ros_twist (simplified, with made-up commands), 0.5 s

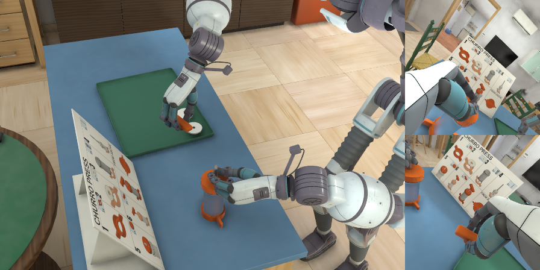R 604 -345 144, 0 -1 -100, 100 7 -1, 22, tips 22 36 153, 33 78 155, 9 78 154. L 666 -82 165, 12 -95 -30, -99 -13 0, 0, tips 21 -43 153, 24 -70 155, 9 -55 79. Base. Camera 1215 551 1065, -46 -58 -67, -80 60 3

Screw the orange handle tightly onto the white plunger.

right_twist: {linear: {x: 0.054, y: 0.210, z: 0.094}, angular: {x: 0.00, y: -0.01, z: 0.36}}
right_gripper: {position: 0.007}
right_thumb: {thumb_x: 0.000, thumb_y: 0.000, thumb_z: 0.000}
right_index: {index_x: 0.000, index_y: 0.000, index_z: 0.000}
right_middle: {middle_x: 0.000, middle_y: 0.000, middle_z: 0.000}
left_twist: {linear: {x: 0.000, y: 0.000, z: 0.000}, angular: {x: 0.00, y: 0.00, z: 0.00}}
left_gripper: {position: 0.000}
left_thumb: {thumb_x: 0.000, thumb_y: 0.000, thumb_z: 0.000}
left_index: {index_x: 0.000, index_y: 0.000, index_z: 0.000}
left_middle: {middle_x: 0.000, middle_y: 0.000, middle_z: 0.000}
cmd_vel: {linear: {x: 0.000, y: 0.000}, angular: {z: 0.000}}
